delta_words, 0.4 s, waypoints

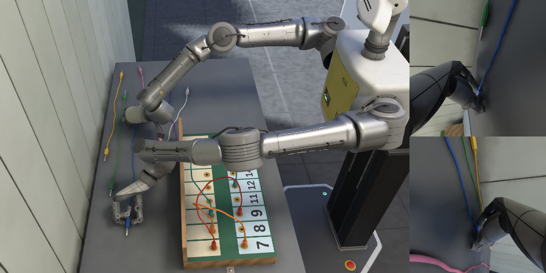R -278 1049 1150, -8 71 70, -100 -5 -7, 7, tips 17 33 122, 18 67 124, 6 47 80, -11 43 71. L -243 1050 654, 1 70 -71, 100 5 6, 7, tips 17 -33 122, 18 -66 124, 7 -47 80, -11 -43 71. Base. Camera 1056, 0 71 71, 100 0 0

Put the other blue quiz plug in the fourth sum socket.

R down 2 away 1 close 7t501505500i501495500m500500500r500500500 L left 1 down 2 tipaway 0 close 6t501495500i501505500m500499500r500500500 B500500500
